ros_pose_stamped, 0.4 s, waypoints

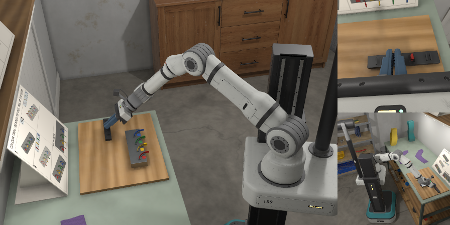R -171 -731 833, 29 -72 -63, -93 -38 0, 4. Base. Camera 1151 -165 1877, -80 -17 -57, -19 98 -4
pose: {position: {x: -0.1710, y: -0.7308, z: 0.8334}, orientation: {x: 0.749, y: -0.504, z: 0.357, w: 0.240}}
gripper: {position: 0.0036}
base: {forward: 0.0000, left: 0.0000, turn_left: 0.000}

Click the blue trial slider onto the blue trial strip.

pose: {position: {x: -0.1782, y: -0.6588, z: 0.8609}, orientation: {x: 0.749, y: -0.504, z: 0.357, w: 0.240}}
gripper: {position: 0.0000}
